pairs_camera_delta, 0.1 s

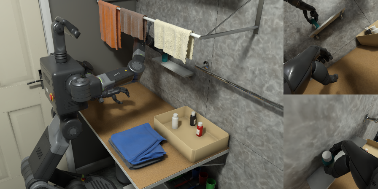R 153 -290 1823, 35 36 87, 87 22 -44, 33, tips 16 22 124, 24 70 126, 6 70 125, -10 43 56, -22 42 51. L -116 31 1841, 63 54 56, -68 73 7, 50, tips 15 -14 124, 21 -79 125, 4 -80 125, -13 -80 122, -27 -82 109. Base. Camera 1806, -1 -89 -46

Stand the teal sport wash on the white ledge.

R: position x=+0 y=+4 z=+2 grip=-15 thumb thumb_x=+2 thumb_y=+20 thumb_z=-5 index index_x=-1 index_y=-11 index_z=-3 middle middle_x=+1 middle_y=-9 middle_z=-3 ring ring_x=+0 ring_y=-1 ring_z=+1 little little_x=+1 little_y=-1 little_z=+1 | L: position x=+0 y=+0 z=+0 grip=+1 thumb thumb_x=+1 thumb_y=+1 thumb_z=+0 index index_x=+0 index_y=-1 index_z=+0 middle middle_x=+0 middle_y=+0 middle_z=+0 little little_x=+0 little_y=+0 little_z=+0 | base forward=+0 left=+0 turn_left=+0.0
